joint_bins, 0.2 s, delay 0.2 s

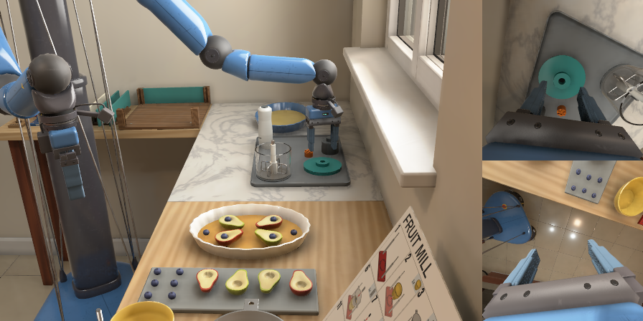R joints -12 34 80 1 -113 108, 610 -99 233, 2 1 -100, 100 -9 2, 94. L joints 52 36 50 1 -86 107, 420 652 79, 0 -1 -100, -35 -94 1, 60. Torso joints 775. Base. Camera 1608 -216 671, -82 41 -40, 46 88 -5

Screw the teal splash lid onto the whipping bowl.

128 128 127 128 128 128 255 128 129 126 128 129 128 162 128 128 128 128
